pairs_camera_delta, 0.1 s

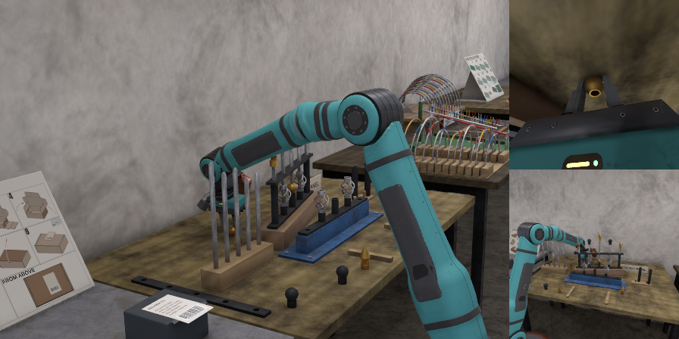R -66 184 1962, 17 88 43, -84 -10 54, 31. Base. Camera 1410, -3 -97 -23

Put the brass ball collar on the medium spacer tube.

position x=-1 y=-12 z=-2 rotation rx=-0.1 ry=-0.5 rz=-0.2 grip=-31 | base forward=+0 left=+0 turn_left=+0.0
